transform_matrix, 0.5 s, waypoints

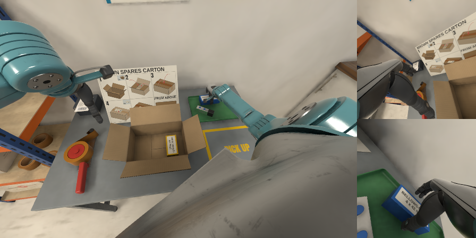R 492 -598 44, 15 -21 -97, 85 -48 23, 80, tips 15 -1 125, 21 94 126, 4 94 125. L 473 -2 356, 0 0 -100, -100 0 0, 96, tips 15 12 123, 21 -106 124, 4 -106 125. Base. Head -37 53. Camera 105 -45 645, 48 -37 -79, -60 -80 0
right matrix: 0.512 0.847 0.145 0.492 0.852 -0.478 -0.212 -0.598 -0.110 0.232 -0.966 0.044; gripper: 0.080; thumb: 0.015 -0.001 0.125; index: 0.021 0.094 0.126; middle: 0.004 0.094 0.125
left matrix: 0.001 -1.000 0.000 0.473 -1.000 -0.001 0.000 -0.002 0.000 0.000 -1.000 0.356; gripper: 0.096; thumb: 0.015 0.012 0.123; index: 0.021 -0.106 0.124; middle: 0.004 -0.106 0.125
base: 0.000 0.000 0.000
head: -0.649 0.919

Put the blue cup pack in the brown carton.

right matrix: 0.504 0.852 0.143 0.492 0.856 -0.472 -0.209 -0.598 -0.110 0.228 -0.967 0.032; gripper: 0.073; thumb: 0.015 0.004 0.125; index: 0.021 0.090 0.126; middle: 0.004 0.088 0.125
left matrix: 0.000 -1.000 0.000 0.472 -1.000 0.000 -0.001 -0.002 0.001 0.000 -1.000 0.356
base: 0.000 0.001 0.000
